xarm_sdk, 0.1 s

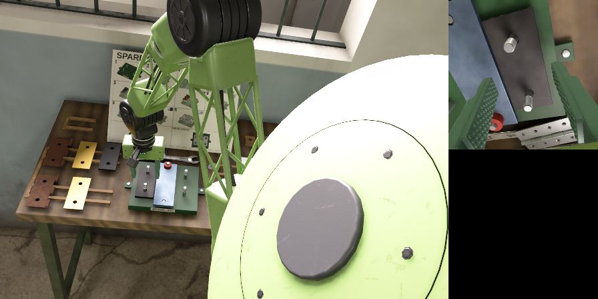R 603 -60 55, -5 -5 -100, 62 78 -7, 58. Base. Camera -124 412 1003, 50 -54 -68, -62 -77 15
arm.set_servo_cartesian([603.2, -59.8, 55.0, -176.0, -0.6, 141.8])
arm.set_gripper_position(478)
base.move(0.0, 0.0, 0.0)

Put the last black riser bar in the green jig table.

arm.set_servo_cartesian([618.5, -53.4, 77.1, -176.0, -0.6, 137.3])
base.move(0.0, 0.1, 0.0)
